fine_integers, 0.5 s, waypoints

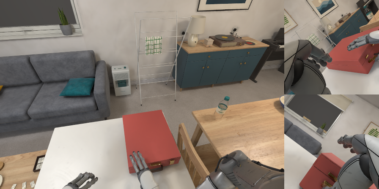R 424 -64 68, 66 16 -73, 71 17 68, 104, tips 14 23 134, 28 146 115, 6 153 121, -16 147 115. L 340 162 203, 32 -27 -91, -69 59 -42, 104, tips 9 10 133, 25 -113 135, 7 -113 136, -12 -113 132. Base. Head -13 40. Camera 135 -18 851, 75 -17 -64, -23 -97 0
42443,-6409,6826,15835,20160,7999,10370,1409,2325,13396,2788,14562,11484,561,15332,12112,-1635,14657,11517,33984,16151,20326,-12226,26349,-5841,10370,873,1021,13300,2452,-11291,13462,670,-11256,13558,-1191,-11346,13161,0,0,0,-2273,6976

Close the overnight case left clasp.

43620,-6440,8763,16061,20441,7600,10327,1434,2373,13389,2755,14549,11481,560,15348,12100,-1628,14654,11521,33965,16148,20337,-12227,26349,-5841,10317,911,951,13257,2443,-11289,13507,675,-11239,13560,-1185,-11330,13165,9,0,0,-2275,6978
